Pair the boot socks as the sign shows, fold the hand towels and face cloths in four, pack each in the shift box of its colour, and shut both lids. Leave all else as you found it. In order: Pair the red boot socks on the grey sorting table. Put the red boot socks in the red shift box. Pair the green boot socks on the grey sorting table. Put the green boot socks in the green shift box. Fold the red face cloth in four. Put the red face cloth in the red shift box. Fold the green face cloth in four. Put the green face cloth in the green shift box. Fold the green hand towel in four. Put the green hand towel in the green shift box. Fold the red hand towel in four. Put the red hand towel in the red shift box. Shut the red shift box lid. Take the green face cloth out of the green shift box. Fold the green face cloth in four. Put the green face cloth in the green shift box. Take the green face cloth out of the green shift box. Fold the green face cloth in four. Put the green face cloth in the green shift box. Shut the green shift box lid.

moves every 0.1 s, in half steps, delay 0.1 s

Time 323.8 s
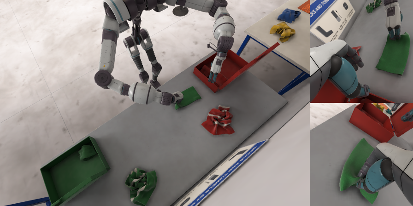C565 R521781387501600501584499554002t519543654i525566654m506565654e394707397 L588742420499600500524500597056t521480653i530405654m506404655e611697557

R465500477
R465500477
R466502479
R470502482
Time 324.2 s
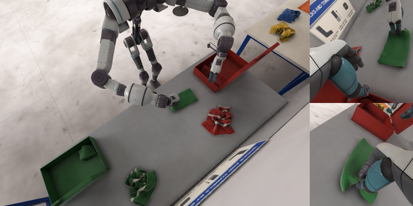C565 R513781382500600501584500554002t519543654i525565654m506565654e388706398 L588742420499600500524500597056t521480653i530405654m506404655e611697557

R476502485e486490500
R481500487
R491500493 L500500500
R496502499
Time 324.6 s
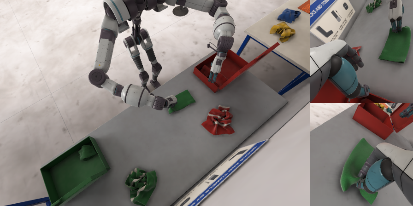C565 R509781379500600501584500554002t519543654i525566654m506565654e386705398 L588742420499600500524500597056t521480653i530405654m506404655e611697557

hold
hold
hold
R504494503498500502500
R506484503496500503500
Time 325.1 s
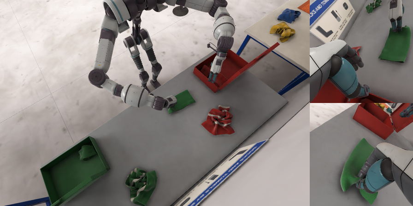C565 R510780379499600500584500554002t519543654i525566654m506565654e386705398 L588742420499600500524500597056t521480653i530405654m506404655e611697557

R509476505495502507500
R513472508495502507500
R519470511493502507500
R519470509493500507500
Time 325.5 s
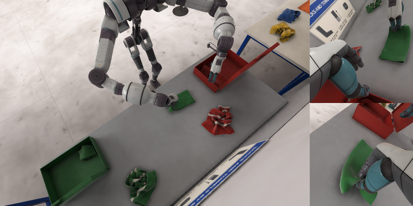C565 R512775381494600496585507553002t519543654i525565654m506565654e388701396 L588742420499600500524500597056t521480653i530405654m506404655e611697557

R521472511495500509500
R523476511497500510500
R524476513497502508500
R524480513495502507500
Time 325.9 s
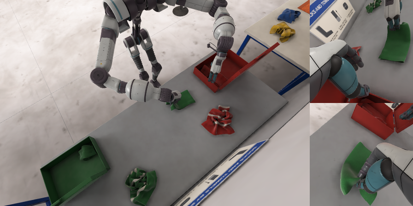C565 R516769383488599493584514552002t519543654i525565654m506564654e394698394 L588742420499600500524500597056t521480653i530405654m506404655e611697557

R526480514495500507500e533480492
R528484516495500507500i503481492
R532486516495502507500
R530492516495502509500m500490495
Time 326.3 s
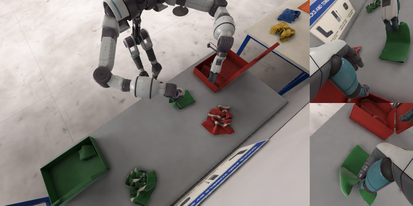C565 R522766386482598489584521550002t519542654i525564653m506564654e401695393 L588742421499600500524500597056t521480653i530405654m506404655e611697557

R532492514495500509500t506537485
R532494516495500507500
R532502518495500507500
R532502516495500507500
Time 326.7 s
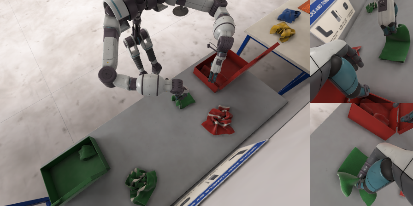C565 R529765389476596485582528549001t519542654i525564654m505563653e410694392 L588742420499600500524500597056t521480653i530405654m506404655e611697557

R532504516495502507500
R532506518495502507500e545492498
R530510516495502509500
R530514516495500509500
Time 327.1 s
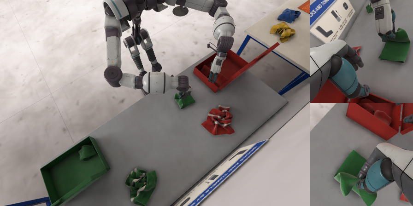C565 R535766393470594483581535547001t519542654i525564653m505563653e420693392 L588742421499600500524500597056t521480653i530405654m506404655e611697557

R530516514495500507500
R526520514495502507500
R522524513495502507500
R522524513495500507500
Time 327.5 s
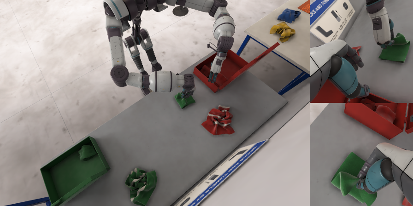C565 R541770396465591480579541545001t519542654i525564653m505563653e429694394 L588742420499600500524500597056t521480653i530405654m506404655e611697557

R521528511495500509500
R519528511495500509500
R515528508495500507500
R511524506495500505500e527500508
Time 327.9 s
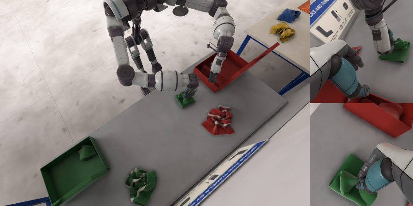C565 R544776398459588477576547544001t519542654i525564653m505563653e438696396 L588742420499600500524500597056t521480653i530405654m506404655e611697557

R506520503495502505500
R504512503
hold
hold
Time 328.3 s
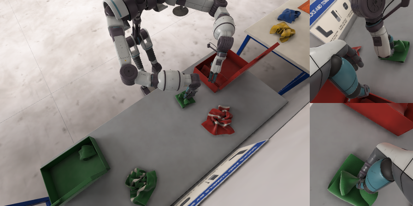C565 R545779398456586475576550542001t519542654i526564653m505563653e441696397 L588742421499600500524500597056t521480653i530405654m506404655e611697557

R500500498
hold
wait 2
R498498498t506533487i503485493m501495497
R496498497t504512496i503501499m501509501
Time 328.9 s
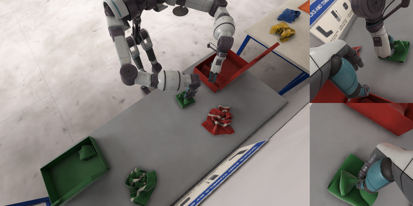C565 R545779398457587475576550542001t519542654i526564653m505563653e440696397 L588742420499600500524500597056t521480653i530405654m506404655e611697557

R494498497t502488499i503518501m501522501
R494496497t502481499i503523501m501527501
R495494495t502476500i502524500m500524500
R495492495t501486500i501517500m500512500
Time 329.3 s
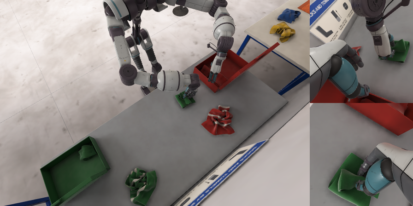C565 R544778397457587475576550542033t521530653i529582654m506586654e439696396 L588742420499600500524500597056t521480653i530405654m506404655e611697557

R495492495t500496500i500508500
R495490495i500502500
R496490497
R496490497
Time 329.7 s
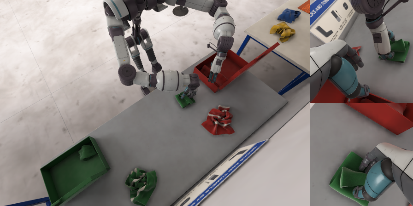C565 R543776396457587475576550542051t522522653i530594654m506594654e438695396 L588742420499600500524500597056t521480653i530405654m506404655e611697557

R496486497
R496484497
R496480497
R496478497
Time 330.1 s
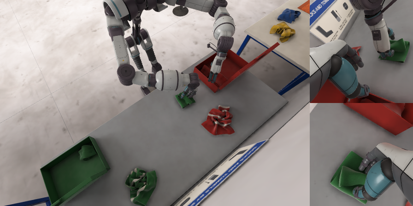C565 R542773396457587475576550542051t522522653i530594654m506594654e437693395 L588742420499600500524500597056t521480653i530405654m506404655e611697557

R496474497
R496474497
R498476498
R498482498
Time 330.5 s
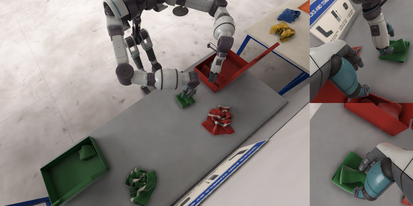C565 R541768395457587475576550542051t522522653i530594654m506594654e436691394 L588742420499600500524500597056t521480653i530405654m506404655e611697557

R498490498
hold
hold
hold
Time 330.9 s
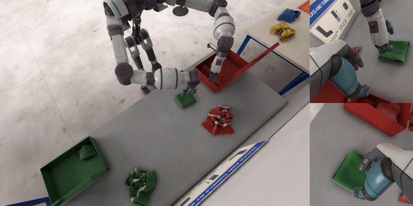C565 R541766395456587475576550542051t522522653i530594654m506594654e435690394 L588742420499600500524500597056t521480653i530405654m506404655e611697557

hold
hold
R494500497503500496500e486496496
R489500494508500489500
R481500489510500483500
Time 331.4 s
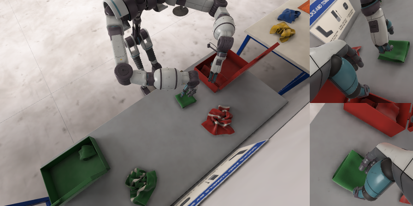C565 R540766395461589478578545544051t522522653i530594654m506594654e432690394 L588742421499600500524500597056t521480653i530405654m506404655e611697557

R477500489511500477500
R476502487513502476500
R477504489513502476500
R481508489513500476500
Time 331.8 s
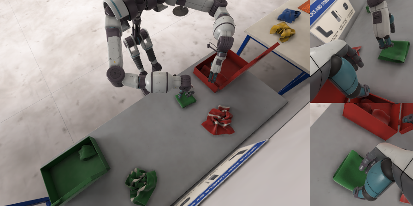C565 R536767393475596486584529546051t522522653i530594654m506594654e418695393 L588742420499600500524500597056t521480653i530405654m506404655e611697557

R483508492513500476500
R483510492515502476500
R485510492513502476500e449524507
R487512494513500478500
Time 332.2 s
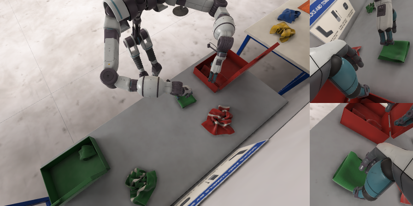C565 R534769391493600496588508547051t522522653i530594654m506594654e406701394 L588742420499600500524500597056t521480653i530405654m506404655e611697557

R489514494513500478500
R489522494513502476500
R490526497513502476500
R490530497513502476500
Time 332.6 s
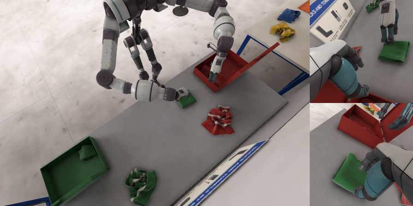C565 R532772391510599506588489547051t522522653i530594654m506594654e397709397 L588742421499600500524500597056t521480653i530405654m506404655e611697557

R494534497511502475500
R496536497509502481500
R496534497508502485500
R498528498505500491500e492522511
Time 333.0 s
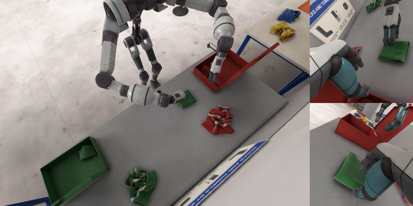C565 R532779391524596513585472544051t522522653i530594654m506594654e392718402 L588742420499600500524500597056t521480653i530405654m506404655e611697557

R498522500503500494500e497512506
R500510500
hold
hold
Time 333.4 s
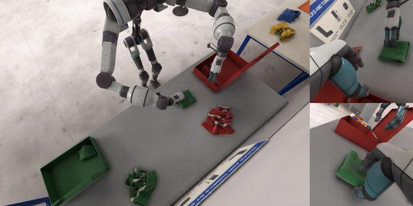C565 R532782391527595514585470544051t522522653i530594654m506594654e392720402 L588742420499600500524500597056t521480653i530405654m506404655e611697557

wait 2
R502502500
R502504500
hold
R500504502
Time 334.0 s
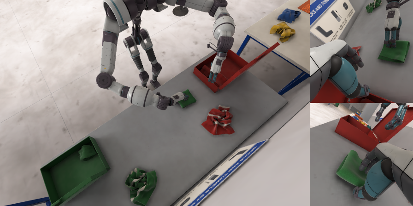C565 R532782391527595514585470544051t522522653i530594654m506594654e392720402 L588742420499600500524500597056t521480653i530405654m506404655e611697557

hold
R502504502
R502504500
hold
Rt500501500
hold
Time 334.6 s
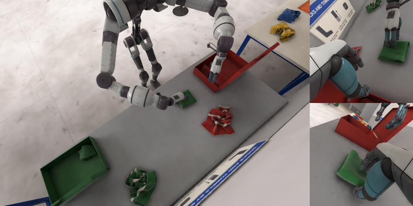C565 R532783391526595514585470544051t521523653i530594654m506594654e392720402 L588742421499600500524500597056t521480653i530405654m506404655e611697557

hold
Rt500503500i500498500m500497500
R504504503t500505500i500496500m500496500
R506502503
R506502503t500504500i500496500m500496500
R506500503t500503500i500497500m500496500
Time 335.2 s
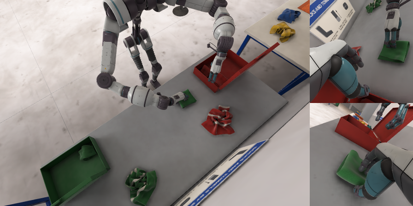C565 R533783391526595514585470544042t521527653i530590654m506590654e393720402 L588742420499600500524500597056t521480653i530405654m506404655e611697557

R504502503t500503500i500497500
R504502503t500504500i500497500m500496500
R504502503t500504500i500497500m500496500
R506502503t500504500i500497500
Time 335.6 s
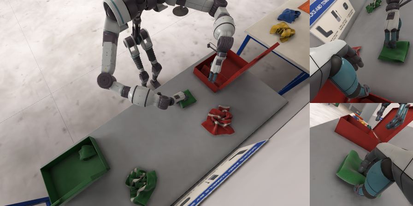C565 R534783392527595514585470544033t522531653i530585654m506584654e393721403 L588742420499600500524500597056t521480653i530405654m506404655e611697557

R506504503t500504500i500497500m500496500
R506504503t500504500i500497501m500496501
R506504503t500504500i500497501m500496501
Rt500504500i500496500m500495500
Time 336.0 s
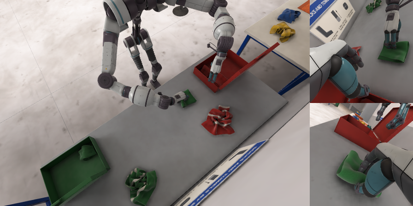C565 R535783392527595514585470544026t522535653i530582655m506580655e394721403 L588742421499600500524500597056t521480653i530405654m506404655e611697557

R504502503t500505500i500494500m500494500
R506502503t500505500i500494500m500494500
R506502503t500506500i500494500m500494500
R504504503t500507499i500493499m500493499
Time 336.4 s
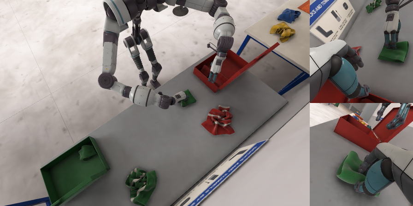C565 R536783393527595514585470544019t522536654i530577655m506575655e395721403 L588742421499600500524500597056t521480653i530405654m506404655e611697557

Rt500502499i500492499m500493499
Rm500493499
Rt500502499i500496499m500499499
Rt501516496i500492497m500495497
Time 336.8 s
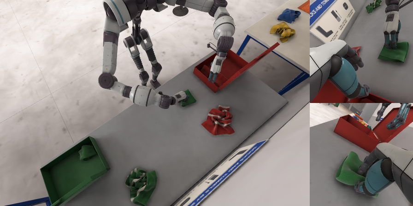C565 R536783393527595514584470544017t521535654i530573655m506572656e395721403 L588742421499600500524500597056t521480653i530405654m506404655e611697557

R498504498t502528492i500485494m500492496
Rt504536487i499480492m501488495
hold
hold
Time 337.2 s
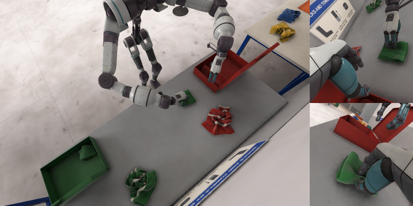C565 R536783393527595514584470544007t521544652i529571654m506571655e395721403 L588742421499600500524500597056t521480653i530405654m506404655e611697557

hold
R500498500i500481492m500488495
R502490502t504529488
R506480503
R508474503i501480492
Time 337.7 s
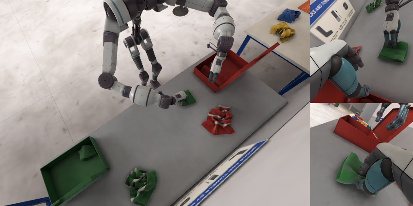C565 R536782393527595514584470544006t521544652i528571654m506570654e395720402 L588742420499600500524500597056t521480653i530405654m506404655e611697557

R508468503500500498500
R507468505
R509470505t503529488m501489495
R511470506
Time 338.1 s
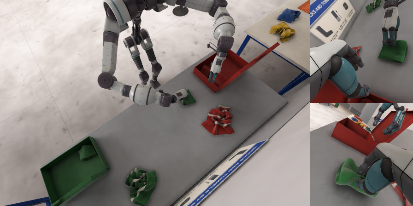C565 R538775394528595514584469544005t522544652i530570654m506570654e395718401 L588742420499600500524500597056t521480653i530405654m506404655e611697557

R513472506e505482491
R513472508t503530488
R513474508
R511478506
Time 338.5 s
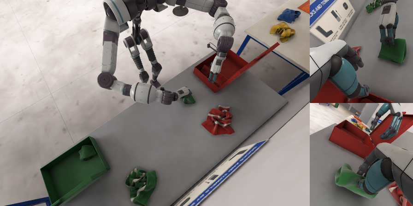C565 R541769396527595514584469544005t522544652i530570654m506570654e397715400 L588742420499600500524500597056t521480653i530405654m506404655e611697557

R510484503
R508490503i499480492
hold
hold
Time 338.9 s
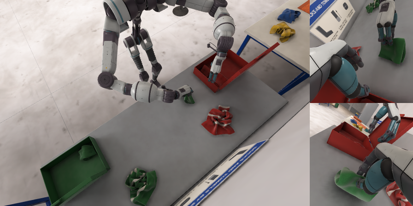C565 R543766396528595514584469544005t522544652i529571654m506570654e398714399 L588742420499600500524500597056t521480653i530405654m506404655e611697557

hold
hold
R502488502
R505472505500498500500
R507456507500496500500
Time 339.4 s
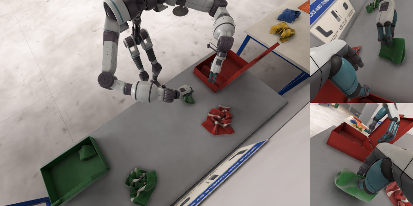C565 R543763397528595514584469544005t521544652i529570654m506569654e398714399 L588742420499600500524500597056t521480653i530405654m506404655e611697557

R505448509500494500500
R501444508500494502500e503470490
R495444507500494502500e501468490
R489444505500494502500e495470489
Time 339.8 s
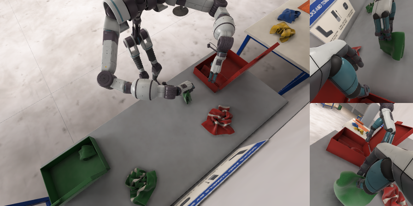C565 R543750399526595515582470549005t522544652i529570654m506569654e399708397 L588742420499600500524500597056t521480653i530405654m506404655e611697557

R483448506499494504500m501489495e491474491
R477448505e485474494
R473448505498496502500e478472495
R467456504499496504500
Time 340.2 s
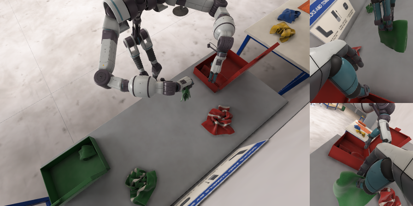C565 R538739400524596514581472552005t522544652i529570654m506569654e396702395 L588742420499600500524500597056t521480653i530405654m506404655e611697557

R463460503499496504500
R466462502500496502500
R468470500500496502500
R476478501
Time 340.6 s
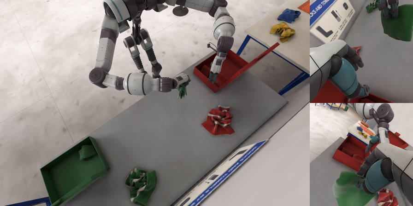C565 R531733400522596514580474553005t522544652i529570654m506569654e390698395 L588742420499600500524500597056t521480653i530405654m506404655e611697557

R484484502500498502500
R490494501
hold
hold
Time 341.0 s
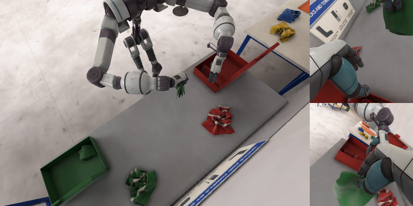C565 R528731400521597514580474554005t522544652i529570654m506569654e388697395 L588742421499600500524500597056t521480653i530405654m506404655e611697557

hold
hold
Ri500480491
hold
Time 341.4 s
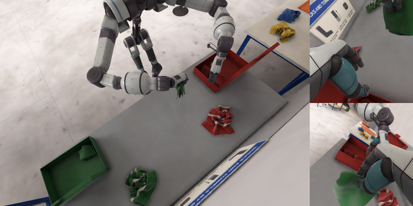C565 R528731400521597515580474554005t522544652i528570654m506569654e388697395 L588742420499600500524500597056t521480653i530405654m506404655e611697557

B500498500
B500495500
B501493500
R498500498 B501491500
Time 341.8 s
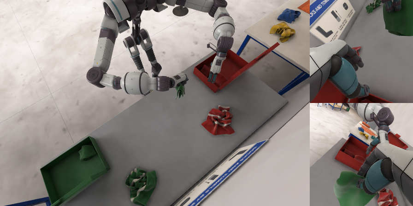C565 R527731399521597514580474554005t522544652i527570654m506569654e387697394 L587742420499600500524500597056t521480653i530405654m506404655e610697556

B501489500
B501486500
B501484500
B501483500
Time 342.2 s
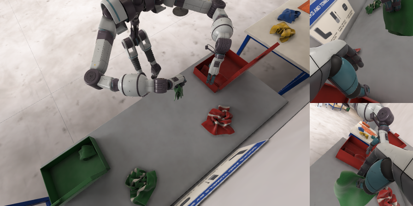C565 R522731395521597515580474554005t522544652i527570654m506569654e383697390 L582742415499600500524500597056t521480653i530405654m506404655e605697552

B501481500
B502478500
B502476500
R498500498 B502475500
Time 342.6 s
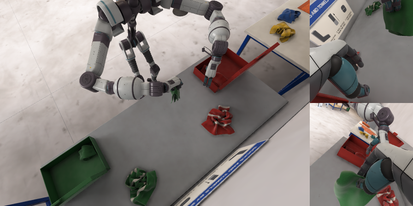C565 R516731389521597514580474554005t522544652i527570654m506569654e376697384 L576742410499600500524500597056t521480653i530405654m506404655e598697546

B502473500
B502471500
B502470501
B503468501
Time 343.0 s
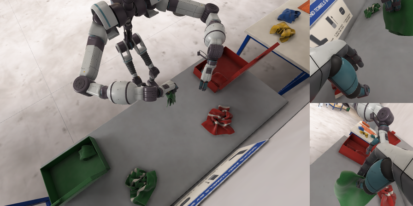C565 R506731380521597515580474554005t522544652i527570654m506569654e367697376 L566742401499600500524500597056t521480653i530405654m506404655e589697538

B503467500
B503465500
B503464500
B503463500
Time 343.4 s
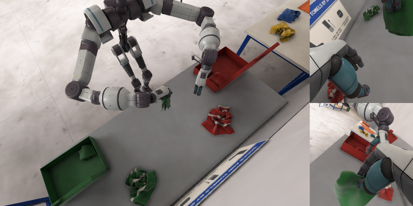C565 R496731371521597515580474554005t522544652i527570654m506569654e356697366 L556742392499600500524500597056t521480653i530405654m506404655e578697528

B502463500
B502462500
B503461500
B504460500
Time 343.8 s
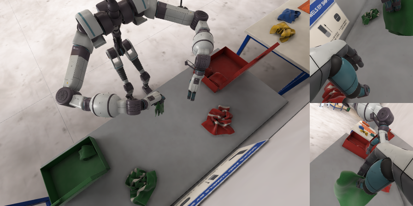C565 R482731360521597514580474554005t522544652i527570654m506569654e343697356 L542742380499600500524500597056t521480653i530405654m506404655e566697518

B503459500
B503459500
B503459501
B503459501
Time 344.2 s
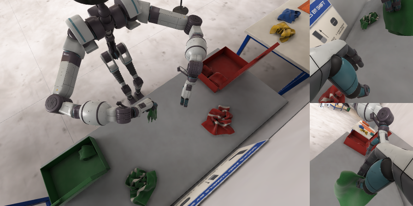C565 R470731349521597515580474554005t522544652i527570654m506569654e330697344 L530742370499600500524500597056t521480653i530405654m506404655e552697506

B503459500
B503459500
B503460500
B503460500
